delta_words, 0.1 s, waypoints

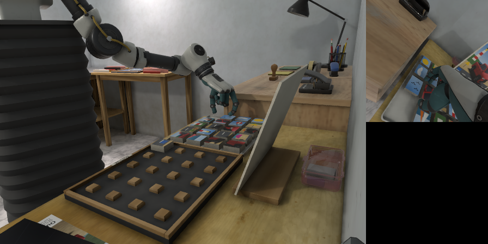R 133 241 896, -1 100 0, 84 0 -54, 50, tips 15 14 124, 24 80 126, 6 79 125, -10 40 66, -22 39 60. Base. Camera 292, -2 29 96, 100 5 0

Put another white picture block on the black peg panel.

R right 19 down 5 away 20 tipaway 0 open 1t500500500i500500500m500501501l500500500 B500500500
